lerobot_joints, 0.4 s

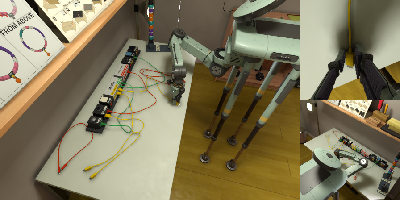R joints 24 106 -82 134 108 -84 -42, 460 242 28, -1 1 -100, -46 -89 -1, 20. Torso joints 581. Base. Camera 353 1127 984, 21 -64 -73, -95 -31 -1
{"j1.pos": 24.1, "j2.pos": 106.3, "j3.pos": -81.5, "j4.pos": 133.8, "j5.pos": 107.8, "j6.pos": -84.1, "j7.pos": -42.3, "grip.pos": 16, "t1.pos": 581.1, "forward.pos": 0.0, "left.pos": 0.0, "turn_left.pos": 0.0}

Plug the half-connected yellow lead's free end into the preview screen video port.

{"j1.pos": 23.9, "j2.pos": 106.3, "j3.pos": -81.8, "j4.pos": 133.9, "j5.pos": 107.4, "j6.pos": -84.0, "j7.pos": -42.1, "grip.pos": 29, "t1.pos": 581.1, "forward.pos": 0.2, "left.pos": 0.1, "turn_left.pos": 0.0}
